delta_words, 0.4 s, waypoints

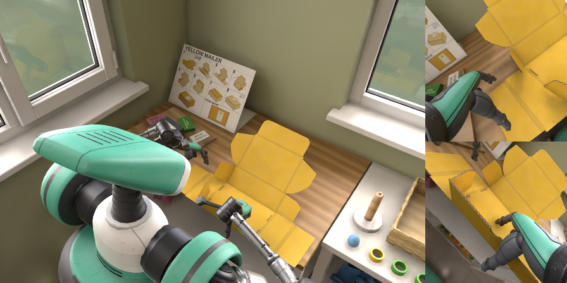R 66 1066 745, -1 100 -3, 39 4 92, 96, tips 15 -12 123, 23 101 126, 6 105 126, -10 40 67, -21 39 60. L -81 1043 993, 6 96 -27, -77 -12 -63, 96, tips 15 12 123, 24 -106 124, 6 -107 125, -10 -40 66, -21 -39 60. Base. Camera 1886, -1 67 74, 100 1 0

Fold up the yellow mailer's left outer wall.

R left 1 down 9 near 4 tipnear 2 tipleft 1 close 11t500500500i500505498m500488502r500500500l500500501 L right 6 down 26 away 9 tipaway 3 ccw 1 tipleft 3i500500500m500500500r500500500l500500500 B500500500
